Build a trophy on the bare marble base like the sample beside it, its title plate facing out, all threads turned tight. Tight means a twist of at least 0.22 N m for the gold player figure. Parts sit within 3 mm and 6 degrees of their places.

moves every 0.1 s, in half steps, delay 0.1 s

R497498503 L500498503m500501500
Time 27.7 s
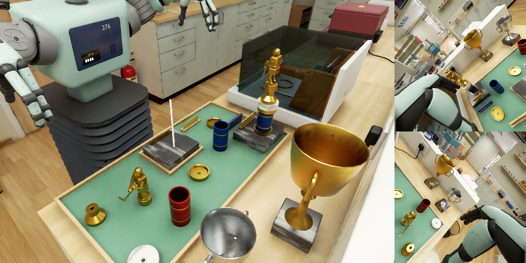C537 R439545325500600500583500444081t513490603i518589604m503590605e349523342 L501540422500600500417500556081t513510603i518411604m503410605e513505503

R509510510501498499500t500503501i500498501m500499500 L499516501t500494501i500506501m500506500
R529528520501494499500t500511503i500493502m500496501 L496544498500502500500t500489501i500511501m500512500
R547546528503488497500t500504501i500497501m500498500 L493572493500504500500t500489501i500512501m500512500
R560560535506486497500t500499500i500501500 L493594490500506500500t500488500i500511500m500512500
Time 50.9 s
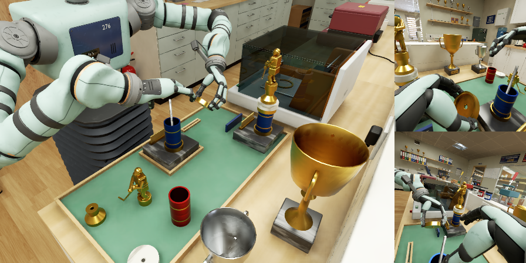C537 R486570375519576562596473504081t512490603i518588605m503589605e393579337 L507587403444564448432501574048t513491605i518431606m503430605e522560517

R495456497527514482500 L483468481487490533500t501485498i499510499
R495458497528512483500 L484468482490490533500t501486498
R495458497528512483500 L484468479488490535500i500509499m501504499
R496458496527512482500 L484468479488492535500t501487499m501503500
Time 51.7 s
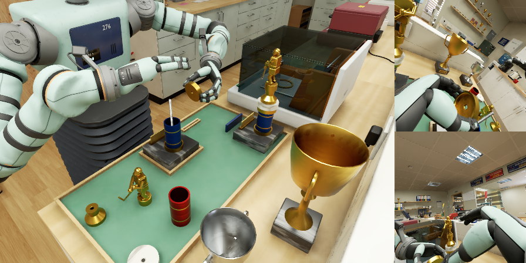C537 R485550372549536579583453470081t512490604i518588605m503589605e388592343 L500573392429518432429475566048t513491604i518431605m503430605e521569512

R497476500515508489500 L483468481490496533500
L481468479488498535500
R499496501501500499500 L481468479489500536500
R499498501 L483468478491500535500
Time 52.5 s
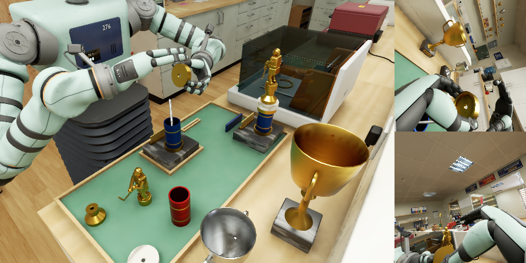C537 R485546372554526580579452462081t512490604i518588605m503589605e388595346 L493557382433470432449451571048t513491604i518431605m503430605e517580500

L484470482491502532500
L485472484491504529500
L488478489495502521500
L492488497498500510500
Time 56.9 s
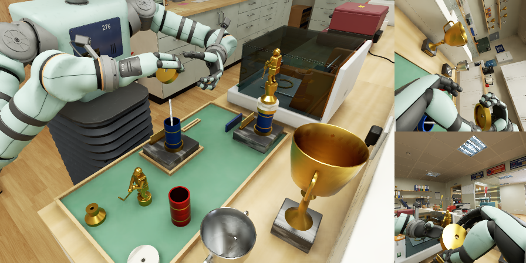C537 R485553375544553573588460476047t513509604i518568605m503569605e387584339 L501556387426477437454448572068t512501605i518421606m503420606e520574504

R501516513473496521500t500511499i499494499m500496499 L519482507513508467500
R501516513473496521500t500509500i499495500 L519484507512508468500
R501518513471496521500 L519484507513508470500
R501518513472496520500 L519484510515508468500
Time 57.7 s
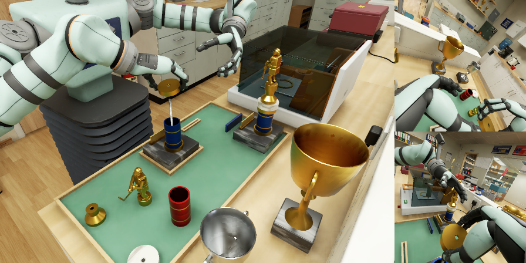C537 R485563379516588544599485493047t513509605i518568605m503569605e396563332 L511552391420529448440461570068t512501605i518421606m503420606e524555500

R500512508478498517500t501517498i499490499m500493499 L514488506510508475500
R498508507485498511500t501514498i499492499m500494499 L508490506507504483500
Rt501512499i499493499m500495499 L503494503503502492500
Rt501511499i499494499
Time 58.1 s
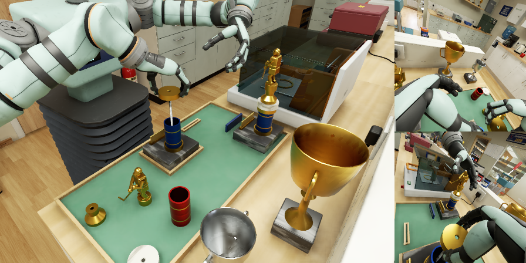C537 R485567380504595529600497496047t513509605i518568605m503569605e402556332 L515550392424547454437467570068t512501605i518421606m503420606e524549498

Rt501510499m501496499
Ri500494500
hold
Rt500512499
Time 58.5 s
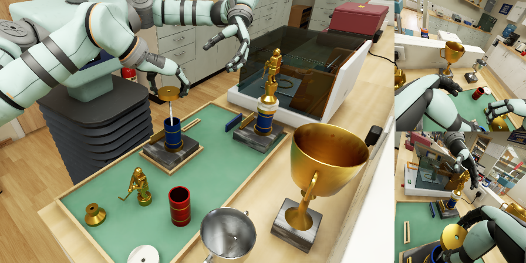C537 R485567380504596529600497496048t513508604i518568605m503569605e402556332 L515551392425548455437467571068t512501605i518421606m503420606e524548498

Rt500513499i499493499m500495499 L497496503
Rt500514499i499492499
L496498501
Rt500513499
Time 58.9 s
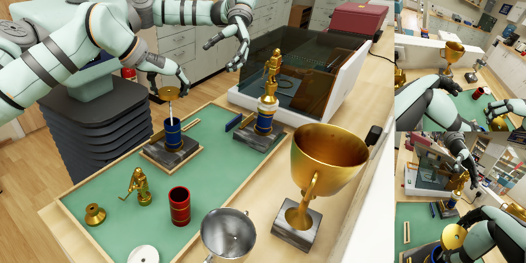C537 R485567380504596529600497496048t513508604i518568605m503569605e402556332 L514550392425548455437467571068t512501605i518421606m503420606e524548498

hold
R499498501t500512499i500493500m500495500
R498502504501500499500
R498506504503500497500
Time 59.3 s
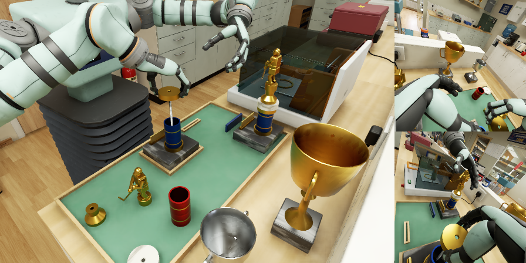C537 R485568380504595529600497496048t513508604i518568605m503569605e402556332 L514551392425548455437467571068t512501605i518421606m503420606e524548498

R497512503t500511499
R497518503 L499496501
R499526501i499494499m501496499e498530504
R499536501t500510499
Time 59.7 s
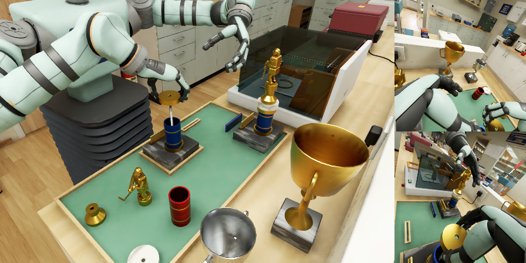C537 R485571380505595531600496496048t513508604i518568606m503569606e401559332 L514551392425548455437467571068t512501605i518421606m503420606e524548498

R499552501
R499564501
R499556501t500512499
R499538501
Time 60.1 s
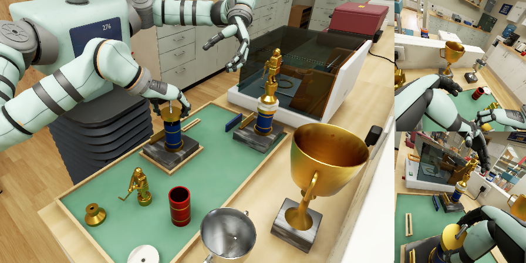C537 R485584380505595531600496496048t512508604i518568605m503569605e399568334 L514551392425548455437467571068t512501605i518421606m503420606e524548498

R499522501499500499500
R497512503
hold
hold
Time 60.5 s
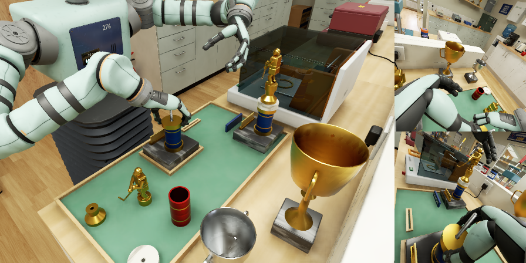C537 R485589380506595530600495496048t512508604i518568605m503569605e397572335 L514550392425548455437467571068t512501605i518421606m503420606e524548498

hold
Rt501506500i500497500m500498500 Lt500496500i500504500m500504500
Rt500499500i500499500m500499500
Ri500501500m500501500 Lt500496500m500504500
Rt500499500i500502500m500502500 Lt500496500i500503500m500505500
R499498501t500498500i500503500m500503500 Lt500496500i500504500m500505500
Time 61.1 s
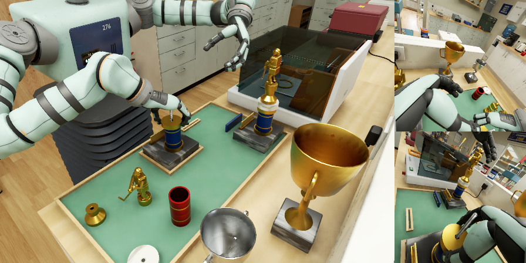C537 R485589380506595530600495496050t513507604i518569605m503570605e397572335 L514551392425548455437467571061t512498605i518425606m503424606e524548498

Rt500497500i500503500m500503500 Lt500496500m500505500
Rt500492500i500508500m500508500 Lt500496500i500504500m500505500
Rt500488500i500513500m500513500 Lt500496500i500504500m500505500
Rt500486499i500513500m500516500 Lt500496500i500504500m500505500
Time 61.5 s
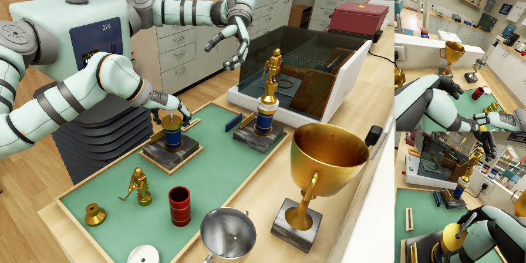C537 R485589380505595530600495496058t512503604i518573605m503574605e397572335 L514551392425548455437467571052t512493605i518428606m503430606e524548498

Ri500509500 Lt500496500i500504500m500506500
Ri500505499 Lt500496500i500505500m500506500
Lt500496500i500505500m500506500
Lt500496500i500505500m500506500
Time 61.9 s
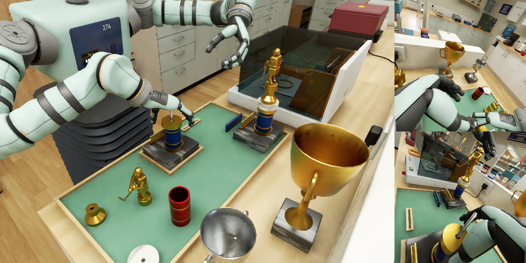C537 R485589380506595530600495496081t512490603i518587605m503589606e397572335 L514551392425548455437467571042t512489605i518433606m503436606e524548498

Lt500496500i500506500m500506500
Lt500496500i500506500m500506500
Lt500495500i500506500m500506500
Lt500495500i500506500m500506500
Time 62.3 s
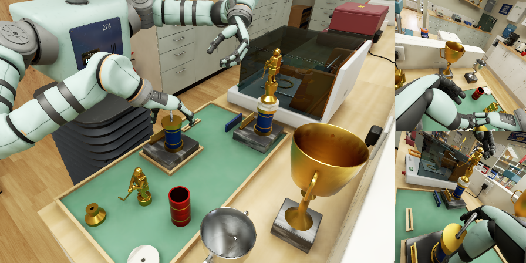C537 R485589380506595530600495496081t512490603i518589604m503589605e397572335 L514551392425548455437467571030t512485605i518440606m503443606e524548498

Lt500495500i500506500m500506500
Lt500495500i500507500m500506500
Lt500495500i500507500m500506500
Lt500494500i500507500m500506500
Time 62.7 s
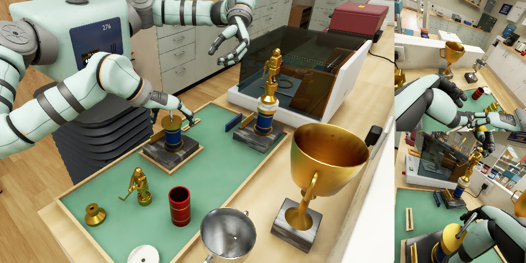C537 R485589380506595530600495496081t512490603i518589604m503589605e397572335 L514551392425548455437467571018t513479605i518447606m503450606e524548498

Lt500494499i500507499m500506499
Lt500494499i500507499
Lt500495500
hold
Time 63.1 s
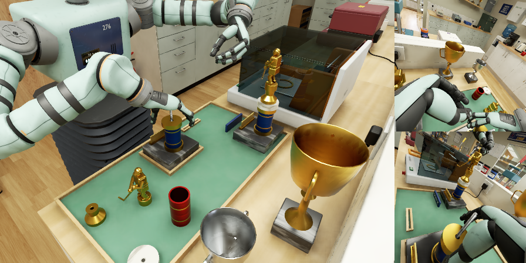C537 R485589380506595530600495496081t512490603i518589604m503589605e397572335 L514551392425548455437467571004t513473604i518456605m503457605e524548498

Lt500496500
Lt500495500
Lt500495500
R497492494 Lt500495500
